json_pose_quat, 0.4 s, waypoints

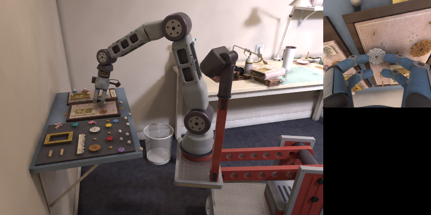R 835 -88 844, 25 6 -97, -21 98 1, 31, tips 19 -24 131, 18 23 131, -18 17 129, -18 -17 129. Base. Camera 387 1019 1382, 9 -89 -44, -99 -11 0
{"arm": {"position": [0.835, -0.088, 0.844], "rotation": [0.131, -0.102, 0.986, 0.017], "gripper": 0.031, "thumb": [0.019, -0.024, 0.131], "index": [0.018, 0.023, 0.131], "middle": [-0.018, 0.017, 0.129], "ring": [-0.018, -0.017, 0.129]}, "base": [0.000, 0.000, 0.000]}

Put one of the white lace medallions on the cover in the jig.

{"arm": {"position": [0.835, -0.088, 0.837], "gripper": 0.016, "thumb": [0.019, -0.021, 0.129], "index": [0.018, 0.018, 0.129]}}
